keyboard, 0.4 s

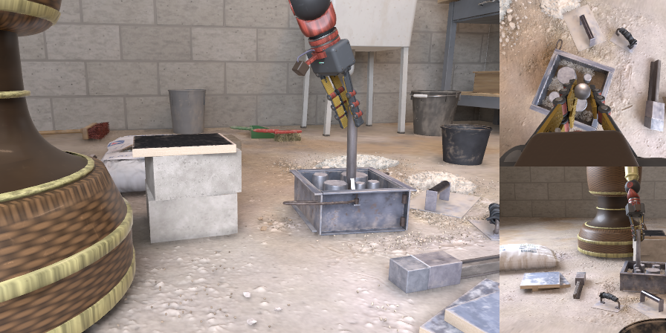R 236 90 944, 41 88 22, 50 -1 -87, 23. Camera 347, 0 21 98, 100 0 0

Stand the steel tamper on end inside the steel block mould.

> z18
